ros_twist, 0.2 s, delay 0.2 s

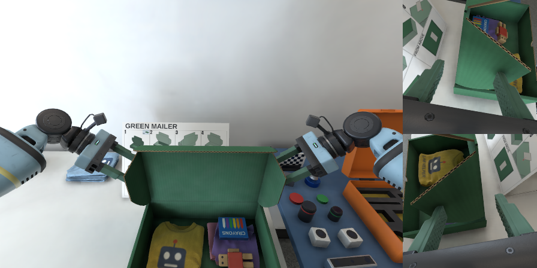R 577 -220 1040, 6 76 -65, 100 -3 6, 67. L 587 202 1039, 2 -77 -64, -100 3 -6, 68. Base. Head 0 31. Camera 162 0 1411, 85 0 -52, 0 -100 0

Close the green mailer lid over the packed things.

right_twist: {linear: {x: 0.000, y: 0.061, z: -0.003}, angular: {x: 0.00, y: 0.00, z: 0.00}}
right_gripper: {position: 0.066}
left_twist: {linear: {x: -0.001, y: -0.062, z: -0.004}, angular: {x: 0.00, y: 0.00, z: 0.00}}
left_gripper: {position: 0.068}
cmd_vel: {linear: {x: 0.000, y: 0.000}, angular: {z: 0.00}}
head: {pan: 0.00, tilt: 0.00}
